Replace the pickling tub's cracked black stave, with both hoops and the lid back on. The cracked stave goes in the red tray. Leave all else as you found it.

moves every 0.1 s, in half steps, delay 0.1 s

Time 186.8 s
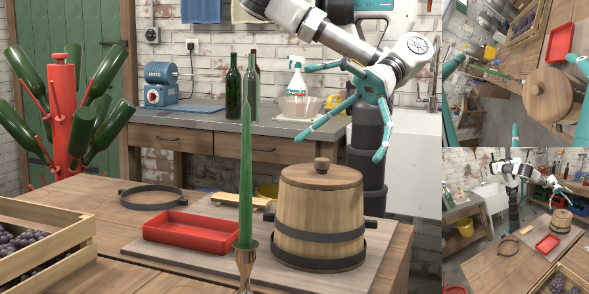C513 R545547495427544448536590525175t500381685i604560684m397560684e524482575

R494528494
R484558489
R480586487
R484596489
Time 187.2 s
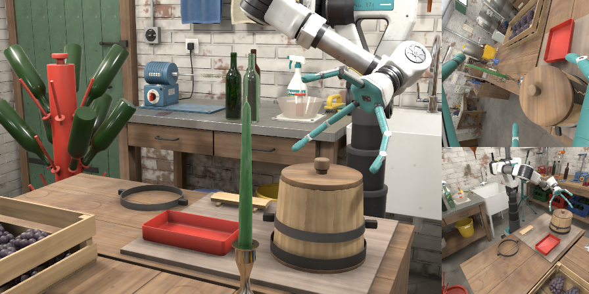C513 R543554494427544448536590525175t500381685i604560684m397560684e524485575

R491602494
R499604498
R501604502e524560497
R503600501
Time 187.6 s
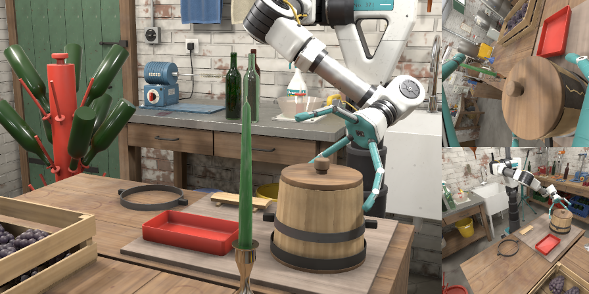C513 R541572493427544448536590525175t500381685i604560684m397560684e526496574

R503586501
R503568501
R504540502
hold
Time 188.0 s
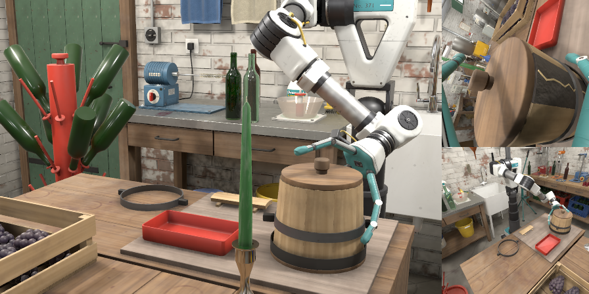C513 R542587493427544448536590525175t500381685i604560684m397560684e530506574

hold
hold
R503498501t500503501i497499502m502499502
R502500499t500509506i492496507m507496507
Rt500512508i489494509m510494508
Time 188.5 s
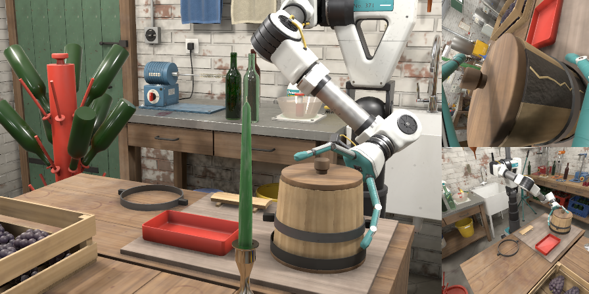C513 R542588493427544448536590525175t500382685i602559685m398559685e531507574

Rt500512509i489493509m512493509
Rt500512508i489493509m512493509
Rt500508505i500499500m501500500
Rt500506502i489494504m510494504
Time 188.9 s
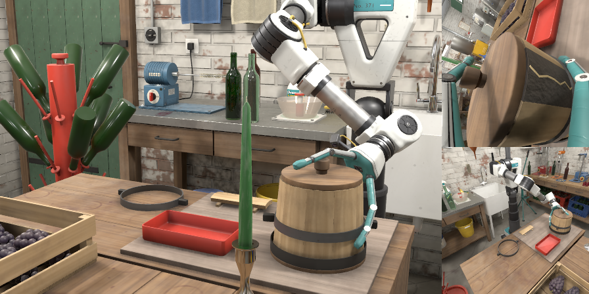C513 R542588493427544447536590525175t500394695i595555693m405555693e531507574

Rt500516504i474486508m525486508
R501498502t500527506i459477511m540477511
R501494502t500529507i456476511m543476511
R500492500t500525506i456476511m544476511
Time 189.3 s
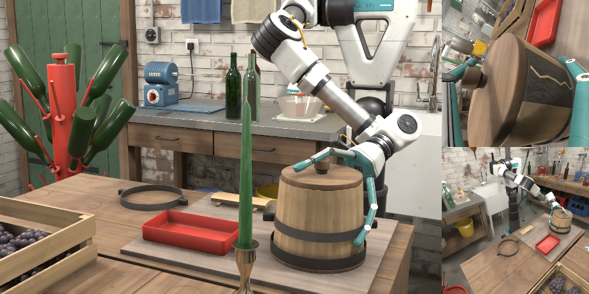C513 R542588493427544448536590526175t500403696i592550693m408550693e531507574

R498496501t500517504i453482510m546482510
Ri455485510m544487510
Rt500512503i456487510m544488510
R500500500i455488510m545489510
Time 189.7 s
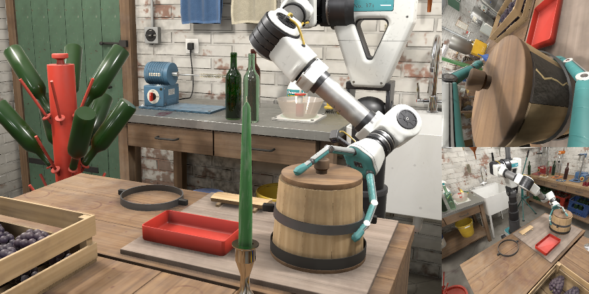C513 R542587493428546448538589526175t500412698i589547694m409547694e530506574

Ri456489510m545490510
Rt500509503i456489510
Rt500508503i455490510m546490510
Rt500506502i454490510m546490510
Rt500505501i470489509m531489509
R500506500t500502500i491498503m509498503
Rt500500499i501500500m499500500
R500506500t500500501i501501499m499501499
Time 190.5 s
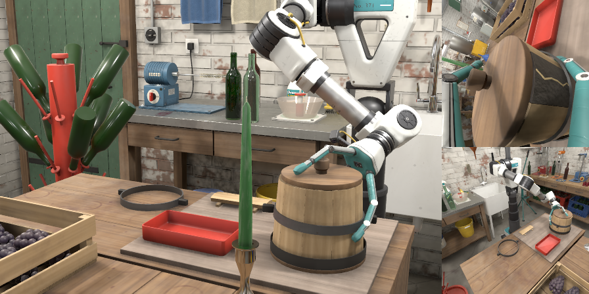C513 R542587493428545448537589526175t500411698i591549694m408549693e530506574

R503504501499500506500t500500501i501501499m500501499
R507496503497500507500t500500501i501501498m500501498
R509488506495500510500t500496501i506504495m495504495
R513478509491500513500t500484495i515511490m487510491
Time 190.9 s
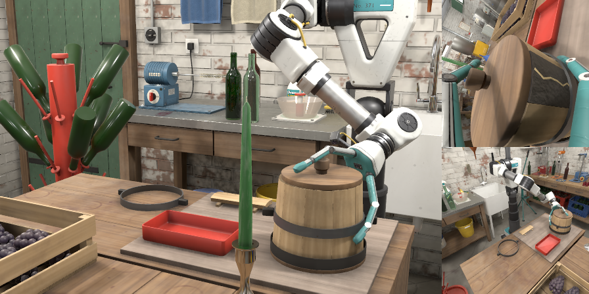C513 R542587493427543448535590525175t500407698i593551691m406551691e531507574

R515474509490500514500t500474487i517513489m484513490
R511478507490500511500t500482489i510508494m490508494
R508488505495500508500t500494495i502502499m498502499
Ri499499501m502499501
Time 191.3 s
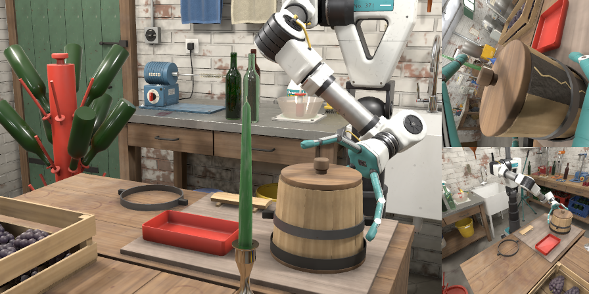C513 R543583494424535445529594520175t500383687i608562682m391562682e533507573

Rt500502501i497498501m503498501
R501496502i496498502m504498502
Ri496498502m504498502
Ri496498502m504498502
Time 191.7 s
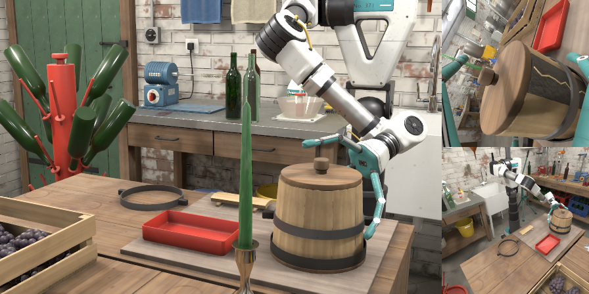C513 R543583494424534445528594520175t500385688i605560683m395560683e534507573

Ri496498503m504498503
Rt500502501i500500499m501500500
Rt500507505i496498503m504498504
R500496500t500513509i492495507m508495507
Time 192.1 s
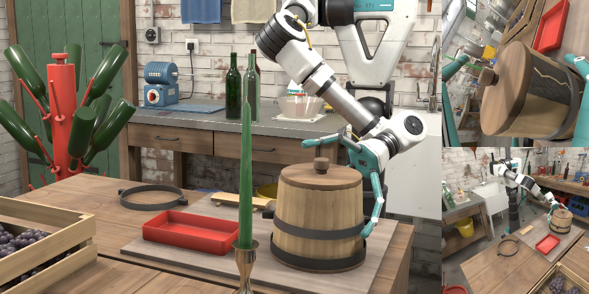C513 R543582494424534445528594520175t500386688i602559685m399559686e533507573

Rt500512508i489494509m511494509
Rt500512507i490494509m511493509
R503496501t500512504i489494508m501500500
R503496501t500511502i500500499
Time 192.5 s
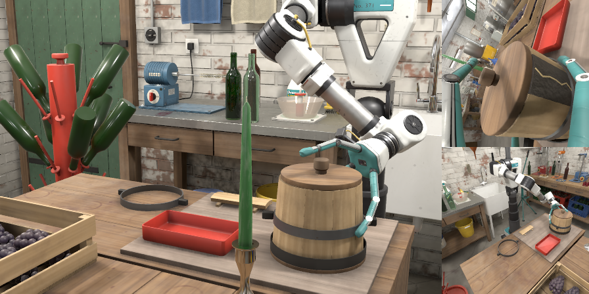C513 R543582494424535445528594520175t500402698i594554693m405554693e533507573

R504496502t500506500m500501498
R508498505t500504500
R511496507t500502501i491496505m506496503
R511494507t500511503i480489509m516491507
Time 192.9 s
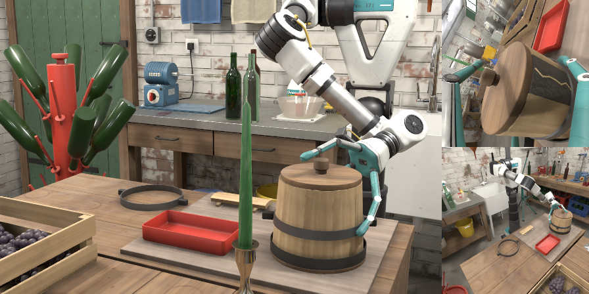C513 R543582494424534445528594520175t500411700i594554692m404555691e533507573

R510490505t500520504i469483511m528484510
R507484503t500523504i463480511m534482511
R506476501t500516502
R503472501t500509501i462486510m535487510
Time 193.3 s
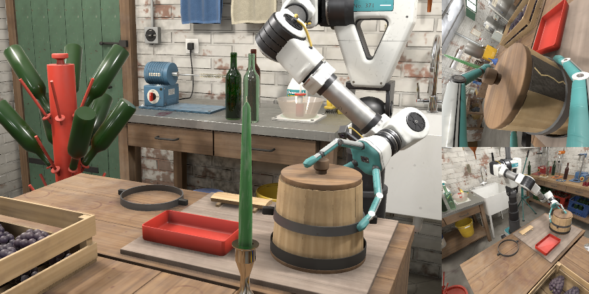C513 R545580495424535445528594520171t500430704i591545696m407547693e533506573

R502476499t500504500i460489509m538490509
Rt500499500i460492508m540491509
Rt500502500i464489508m534489509
Rt500502500
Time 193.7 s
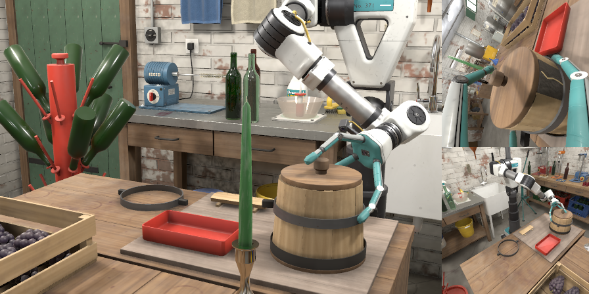C513 R545577495424535445528594520166t500436704i590543697m406546694e532504573

R503496501
hold
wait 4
R501464502e493472497
R501430502
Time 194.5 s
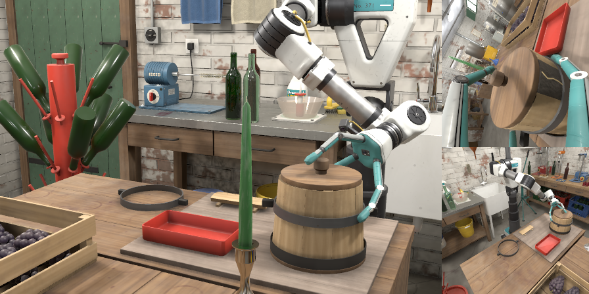C513 R545577495424534445528594520164t500438704i590542697m406545694e532504573

R502396499
R503386501
R501378502
R495380503
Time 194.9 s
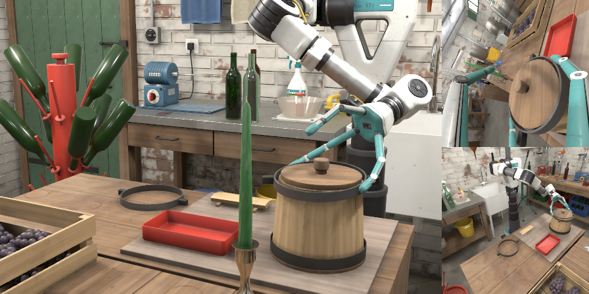C513 R545560495424535445528594520163t500438704i589541697m406544694e529494573

R465394515e450426522
R427418527498498501500
R386458541
R363496549500496500500
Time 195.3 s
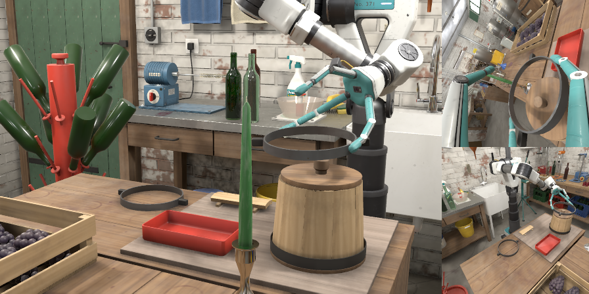C513 R537543498424534444528594520163t500438704i589541697m406544694e520482576

R352524551
R352534551500496500500e395490585
R355542552e397508592
R360548551500496500500
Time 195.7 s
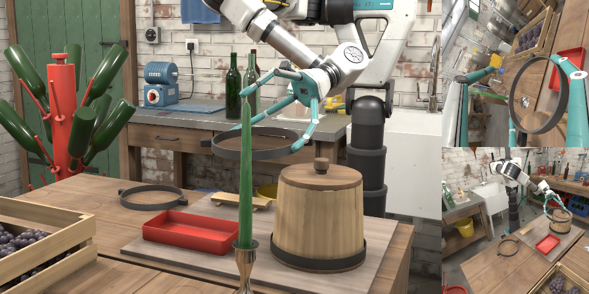C513 R510547506426535443528594521163t500438704i589541697m406544694e500478590

R361554550500496500500e391590631
R361560550501496502500e397620648
R358564552501496502500e413622655
R357560551499496503500e437574640
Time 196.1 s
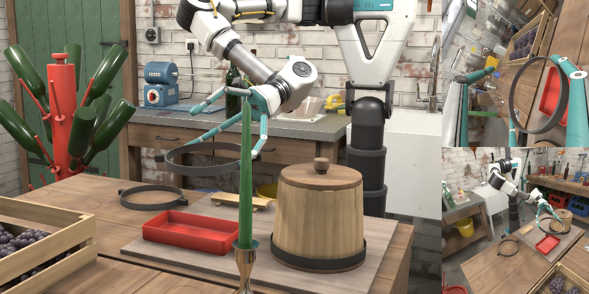C513 R485558514427535441528593522163t500438704i589541697m406544694e482490611

R361562550499494503500e454556629
R363562549e465534612
R363564549498496501500e473522600
R362562547498496501500e481520590
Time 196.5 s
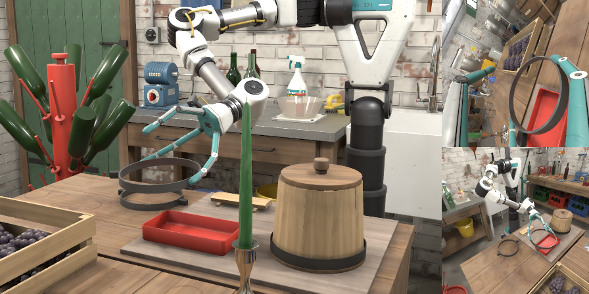C513 R460569523428535439526594523163t500438704i589541697m406544694e472501634

R360562549498494501500e487524584
R363564549
R372570548500496500500
R391576541
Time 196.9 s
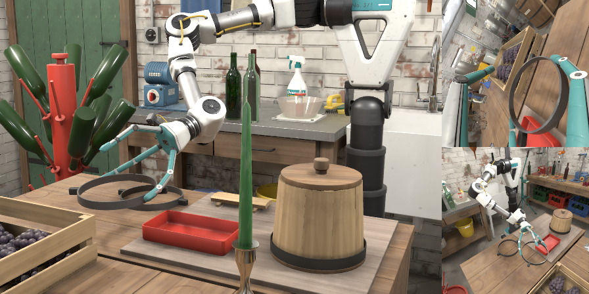C513 R435581531430534437525594523163t500438704i589541697m406544694e469505648

R427584527
R465584515500498500500
R493570504
R503550501e512528474
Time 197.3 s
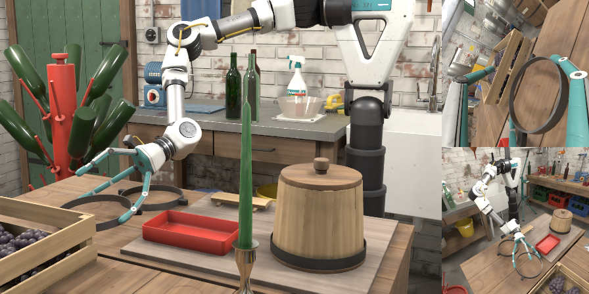C513 R422597535431534436525594523163t500438704i589541697m406544694e470511650

R503524501
hold
R503498501
hold
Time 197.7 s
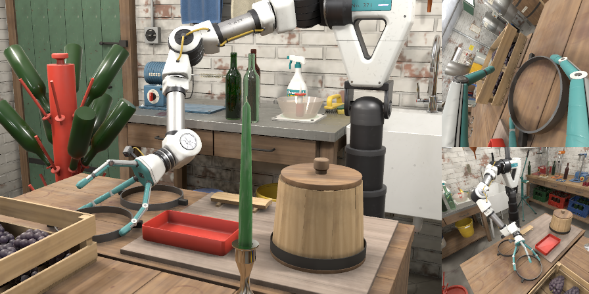C513 R422602535431534436525594523163t500438704i589541697m406544694e472515647

hold
hold
R504496502i468487508m532487509
Rt500488498i478493506m523492507
Rt500464491i498505498m506503500
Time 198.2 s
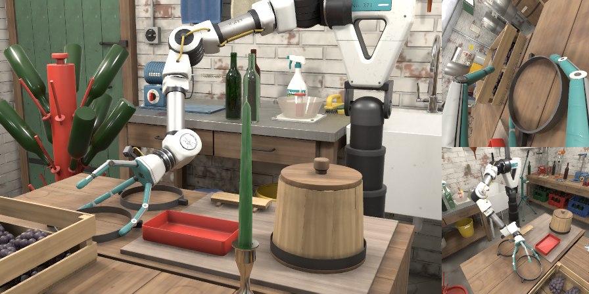C513 R422602535431534436525594523162t500438704i589538697m405542694e472515647

R503494501t500452484i512516489m493512492
R503492501t500459484i514516488m491513491
R503492501i513515488m490513491
R503492501i504508495m497507496
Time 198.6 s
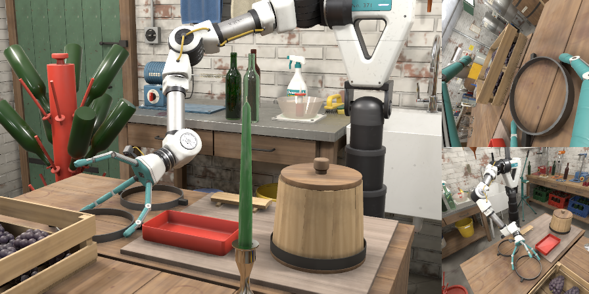C513 R422602535431534436525594523175t500386688i601554687m399554686e472514647

R503490501i499503500m501503500
R504488502
R503482501
R503466501
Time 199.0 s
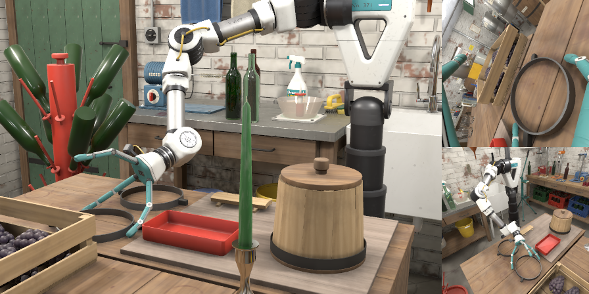C513 R422600535431534436525594523175t500382686i602559685m398559685e472514647

R503448501
R503422501
R503410501
R503428501
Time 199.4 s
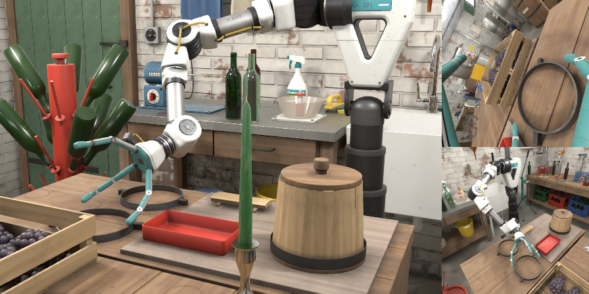C513 R422591535431534436525594523175t500382686i602559685m398559685e470510651

R503460501
hold
hold
hold
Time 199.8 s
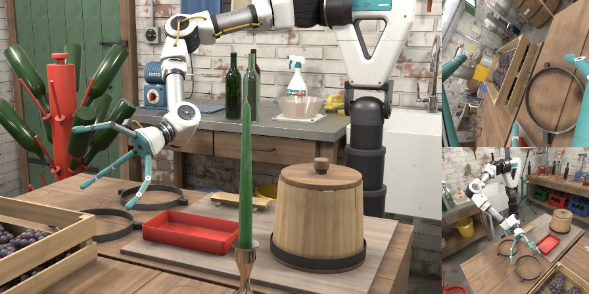C513 R422584535431534436525594523175t500382686i602559685m398559685e469506654

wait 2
R532486491510498496500t500505503i495497505m505497505e497482495
R565474480519494493500t500510507i490494509m510494509e495468489
R605456464529490486500t500512508i489493509m511494509e494452483
R630450458535488485500t500512508i488493508m511493508e496446467
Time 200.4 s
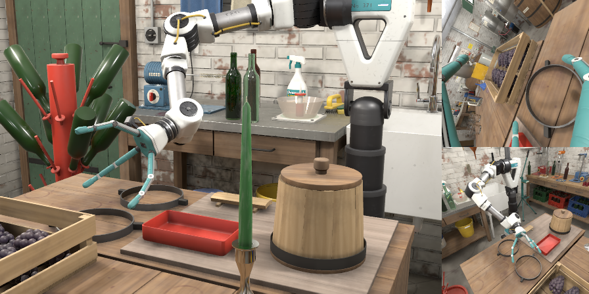C513 R426583534432538437526592528175t500387689i598556690m403557689e468503653

R643444452540488481500t500512508i489494507m511494507
R647444452543488482500t500511505i490495505m510494505
R646444450542488480500t500512502i491495502m509495502
R647446452542486480500t500512500i490494500m509494500e520430412
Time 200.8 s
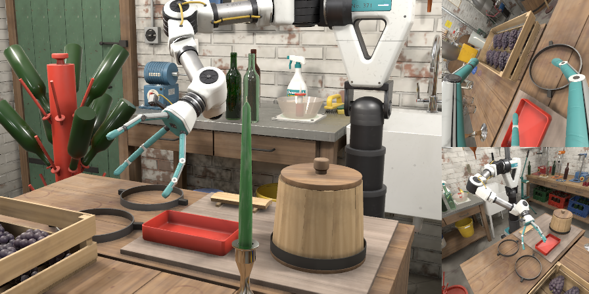C513 R450575526442558443532581549175t500403699i583548699m416548699e468493645

R646446450542486480500t500512500i490494500m510494500e528424399
R646444450542486480500t500512500i490494500m511494500
R646448450541484479500t500512500i489494500m511494500
R644446451537482476500t500512500i490494500m511494500
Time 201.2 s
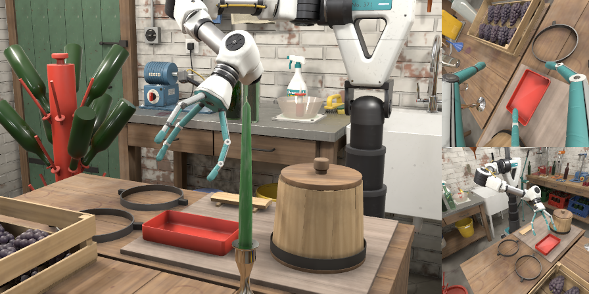C513 R476568518454577456535562570150t500419700i570541700m429541699e473481628

R644448451536482475500t500512500i490494500m511494500
R641448450535480473500t500512500i489494500m511493500
R643448449535480473500t500512500i489494500m511493500e571460407
R643448449535480473500t500512500i489494500m511493500e580468406
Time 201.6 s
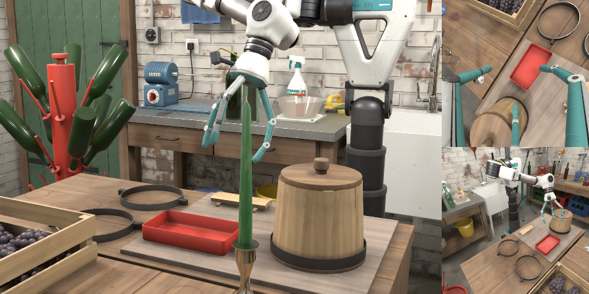C513 R502560510470591470533539586118t500435699i557533699m444533699e483471610

R645450448533480474500t500512500i489494500m511494500e589478405
R641454450533480474500t500512500i490494500m511494500e596492406
R629470456530482476500t500512500i490494500m511494500e595506414
R611488462525484479500t500512500i490494500m510494500e586520426
